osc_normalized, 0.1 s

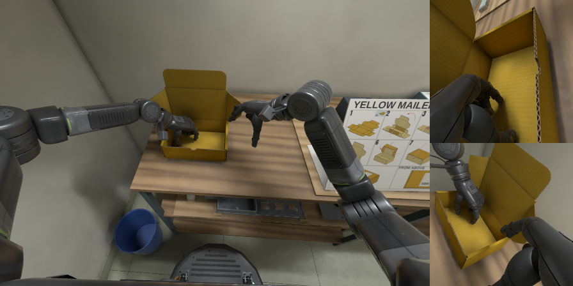R 462 -76 983, -3 23 -97, 82 56 10, 96, tips 16 -12 123, 24 105 124, 6 106 126, -10 40 66, -21 39 60. L 529 127 838, 1 -1 -100, -46 89 -1, 31, tips 15 -16 124, 16 -79 126, 6 -43 74, -10 -40 66, -21 -39 60. Base. Head 2 50. Camera 76 2 1403, 62 2 -79, 3 -100 0

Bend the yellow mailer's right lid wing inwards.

[0.000, 0.000, 0.000, 0.000, 0.000, 0.000, -1.00, 0.000, 0.000, 0.000, 0.000, 0.000, 0.000, 0.000, 0.000, 0.000, 0.000, 0.000, 0.000, 0.000, 0.000, 0.000, 0.000, 0.002, 0.056, 0.000, 0.000, 0.000, 0.36, 0.000, 0.010, 0.002, -0.006, -0.006, 0.000, 0.000, 0.000, 0.000, 0.000, 0.000, 0.000, 0.000, 0.000, 0.000, 0.000, 0.000, 0.000, 0.000, 0.000]
